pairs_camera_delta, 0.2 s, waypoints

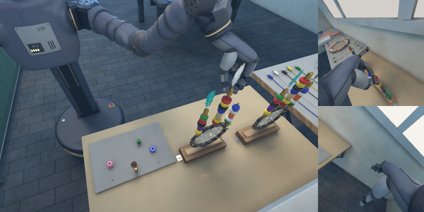R -520 72 354, -2 63 77, 41 71 -57, 96, tips 15 -12 123, 21 106 124, 4 106 125, -13 107 122, -28 104 102. L 185 -44 418, -3 86 51, -100 -4 2, 2, tips 15 -34 124, 16 -56 125, 7 -45 63, -10 -42 56, -22 -41 51. Base. Camera 1362, 2 -63 -77

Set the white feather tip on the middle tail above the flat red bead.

R: position x=+0 y=-1 z=+0 thumb thumb_x=+0 thumb_y=+0 thumb_z=+0 | L: position x=+2 y=+4 z=+5 rotation rx=+0.4 ry=+0.0 rz=+0.0 grip=-2 thumb thumb_x=+1 thumb_y=-13 thumb_z=-4 index index_x=+2 index_y=+14 index_z=-5 middle middle_x=+0 middle_y=+0 middle_z=+0 ring ring_x=+1 ring_y=+0 ring_z=+0 little little_x=+1 little_y=+1 little_z=+1 | base forward=+0 left=+0 turn_left=+0.1
